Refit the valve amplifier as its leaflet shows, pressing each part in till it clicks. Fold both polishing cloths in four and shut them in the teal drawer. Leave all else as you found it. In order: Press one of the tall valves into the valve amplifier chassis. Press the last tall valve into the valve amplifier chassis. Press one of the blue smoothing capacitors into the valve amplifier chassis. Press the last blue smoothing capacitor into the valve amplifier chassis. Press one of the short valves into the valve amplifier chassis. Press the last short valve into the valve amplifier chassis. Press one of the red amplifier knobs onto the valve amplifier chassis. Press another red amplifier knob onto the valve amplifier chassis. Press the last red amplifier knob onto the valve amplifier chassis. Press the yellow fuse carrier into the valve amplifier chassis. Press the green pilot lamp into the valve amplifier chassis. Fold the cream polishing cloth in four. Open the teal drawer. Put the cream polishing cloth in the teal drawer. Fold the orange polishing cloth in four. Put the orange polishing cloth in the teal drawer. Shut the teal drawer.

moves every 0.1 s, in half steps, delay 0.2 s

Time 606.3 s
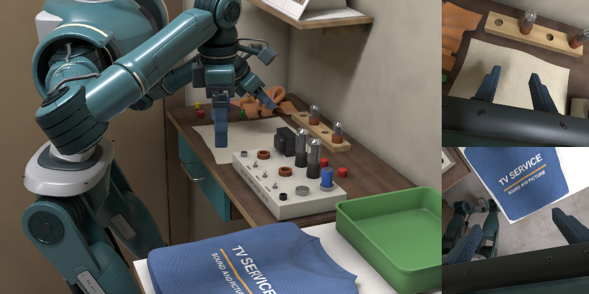C524 R498616521500600500506500400110e445593477 L532669697561575525538499408046e438665709

L452510588499480502500
L445508583502480501500
L437508577503480499500
L431508573503480499500
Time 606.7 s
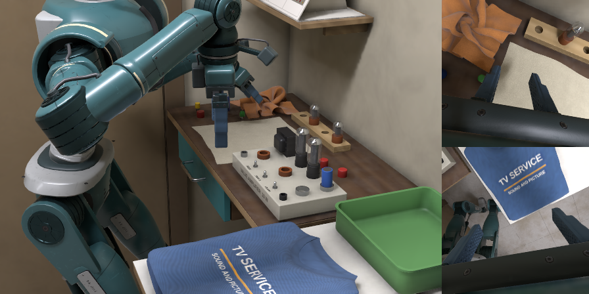C524 R498616521500600500506500400110e445593477 L521671719556576533552499414046e425661710

L430506570503480499500
L432506571503480499500
L442506558501484498500
L460504542501488498500
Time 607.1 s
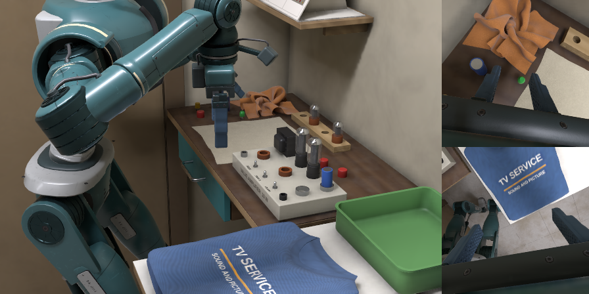C524 R498616521500600500506500400110e445593477 L507673734551575542563500423046e411659705

L478502523
hold
hold
hold
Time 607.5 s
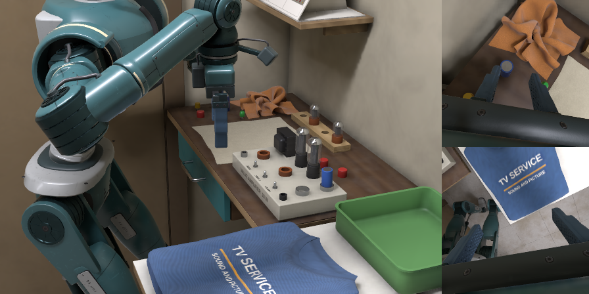C524 R498616521500600500506500400110e445593477 L500673742549574546569500427046e404657701

hold
hold
L503500499
hold
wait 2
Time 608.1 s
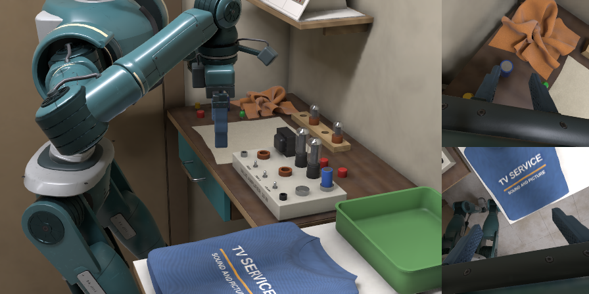C524 R498616521500600500506500400110e445593477 L500673742549574546569500427046e404657701

L502508507
L504516516
L507524523
L508532528
L508538528
